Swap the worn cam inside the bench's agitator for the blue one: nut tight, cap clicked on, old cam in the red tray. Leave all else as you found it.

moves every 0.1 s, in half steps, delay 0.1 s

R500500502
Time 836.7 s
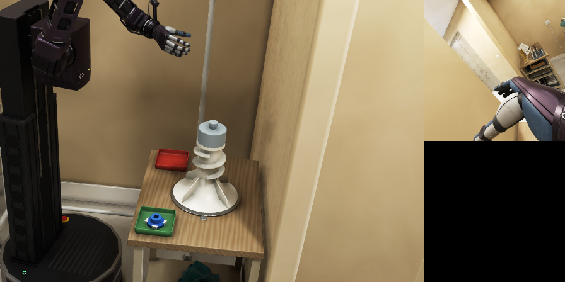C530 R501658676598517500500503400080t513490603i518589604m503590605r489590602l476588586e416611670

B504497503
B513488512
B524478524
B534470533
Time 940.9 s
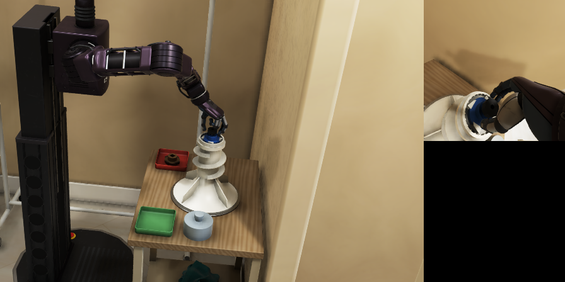C530 R528735672498600500600502493040t512513605i520565605m505565605r491534554l482533548e486655618

R498498502502398498500t500502500i500499500m500499500e469518447
R500496504502438496500t501508498i500496499m500497499r500500499l501500499e483518470
R500498504502506498500t501515496i499492498m500493497r500500497l501500498
R498500502500566500500t502522493i499489497m500489496
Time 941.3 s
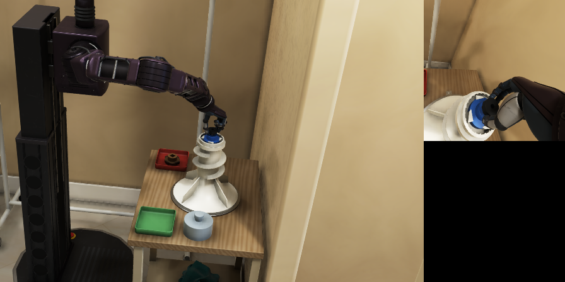C530 R528735671499600500581501558029t513519604i520561605m505561605r491534555l482532550e480660606

R500498502500602500500l501500498
R500498502500618498500i499489498r500500498l501500498e540506560
R500498504500624500500m500491498r500500498e549468597
R500498504498624500500i498490498r500500498l500500498e546434629
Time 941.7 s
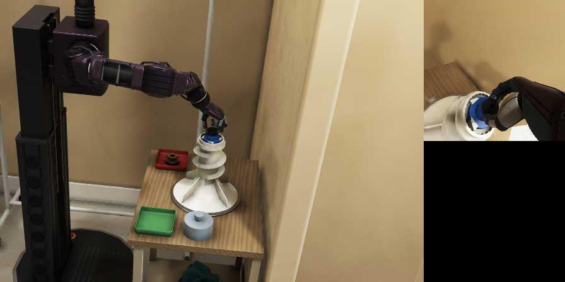C530 R528735671499600501600501500025t512521604i521559605m505558604r492534553l483533548e485665611

R500500502496624500500t504517495i498492498m500493498r500500498l500500498e534422648
R500498500496626500500t504513497i498494499m500495499r500500498e518432650
R500498498498628500500t504509498i499496499m500497499r500500498l500501498e509460632
R502498500498618500500t503507499i499497500m500498500r500501498e506492601
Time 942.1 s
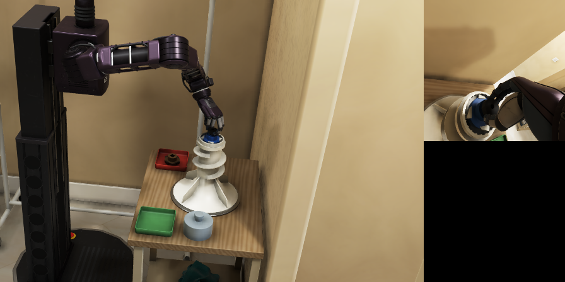C530 R528735672499600500564501423025t512521604i520559605m505558605r492534550l482533545e492651639

R502498500500600500500t502506499i500498500m500499500e504504581
R500498500500562500500t501504500e499500552
R500498500500496500500t500501500i500500499m500499500r500499501l500500501
R500498498500436500500t501499500i500502500m500501500
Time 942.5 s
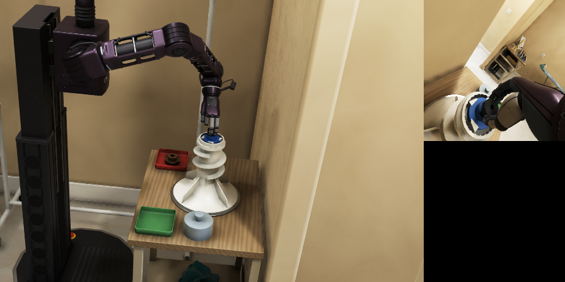C530 R528735672500600500501500400027t512519604i520559605m505559605r492534548l482534544e492650655

R500500498502398500500t501497500i500504500m500504500e489472449
R498500500502382500500t500494499i500507500m500508499r500500501e492490411
R498500502502376500500t499494500i500505500m500507500r500500503l501499502e491510383
R498500502502376500500i500503500m500504500e485530364
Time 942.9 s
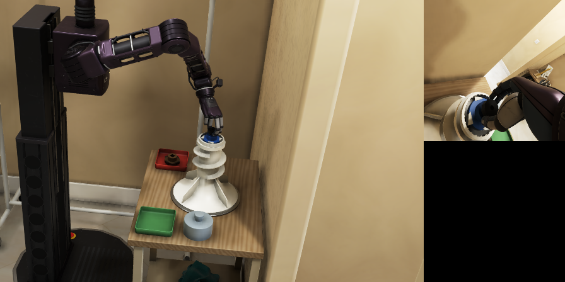C530 R528735671499600500559500419035t513515604i520563605m505563605r492533550l482534545e490646646

R498500504502374500500t500499500l501499502e476560349
R498498502502374498500t500507500i500495500m500495500r500501504l500500504e462570350
R500498498502376498500t500506500e454558377
R500498500500384498500t500505500i500495500e459530420
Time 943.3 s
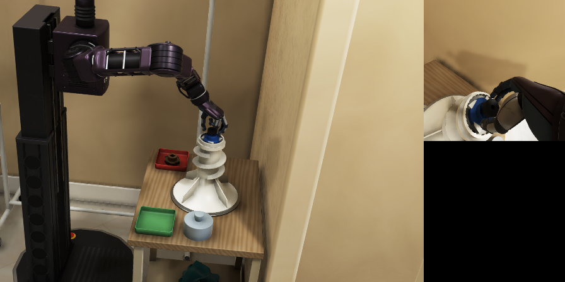C530 R528735672499600500600501494040t512513604i520565605m505566605r492533553l483532548e486655618

R500498502500400498500i500499500m500498500e469518447
R500498502502426498500t501505499i500498500m500498500e483512472
R500498502504460498500t501513498i499493499m500494499r500500498l500500498
Rt502520495i499490498m500491497
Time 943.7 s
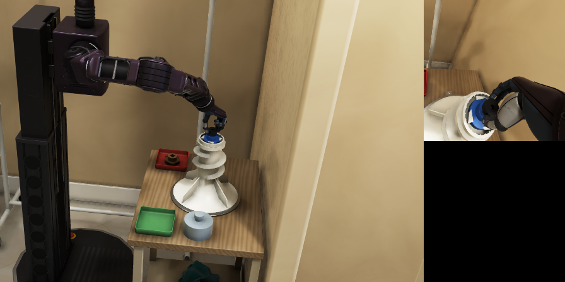C530 R528735672499600499579501561030t513518604i520561605m505561605r492534556l482533550e480660606

Rt501518495r500500497l501500498
Rt501519495i499490498m500491498l501500498
R500498502498504500500t500518495r500500498
R500500502498528502500m500492498r500500498l500500498
